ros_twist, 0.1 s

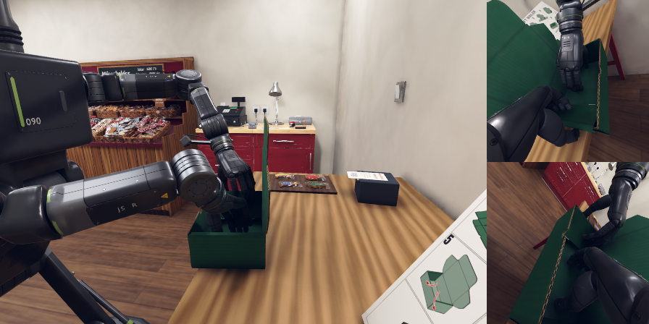R 550 -39 867, 24 1 -97, 0 100 2, 75, tips 13 2 124, 20 92 125, 4 93 126, -13 94 122, -28 93 108. L 522 98 909, 6 -2 -100, -69 72 -6, 44, tips 15 -16 125, 21 -70 125, 4 -80 125, -12 -84 122, -26 -78 109. Base. Camera 691 -535 1189, -20 95 -25, 98 20 -2

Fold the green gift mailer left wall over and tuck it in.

right_twist: {linear: {x: 0.000, y: 0.000, z: 0.000}, angular: {x: 0.00, y: 0.00, z: 0.00}}
right_gripper: {position: 0.076}
right_thumb: {thumb_x: 0.000, thumb_y: 0.000, thumb_z: 0.000}
right_index: {index_x: 0.000, index_y: 0.000, index_z: 0.000}
right_middle: {middle_x: 0.000, middle_y: 0.000, middle_z: 0.000}
right_ring: {ring_x: 0.000, ring_y: 0.000, ring_z: 0.000}
right_little: {little_x: 0.000, little_y: 0.000, little_z: 0.000}
left_twist: {linear: {x: 0.015, y: 0.010, z: -0.015}, angular: {x: 0.19, y: 0.01, z: -0.49}}
left_gripper: {position: 0.035}
left_thumb: {thumb_x: -0.002, thumb_y: -0.015, thumb_z: -0.004}
left_index: {index_x: 0.000, index_y: 0.019, index_z: -0.005}
left_middle: {middle_x: 0.001, middle_y: 0.020, middle_z: 0.000}
left_ring: {ring_x: 0.000, ring_y: 0.000, ring_z: 0.000}
left_little: {little_x: 0.000, little_y: 0.000, little_z: 0.000}
cmd_vel: {linear: {x: 0.000, y: 0.000}, angular: {z: 0.00}}
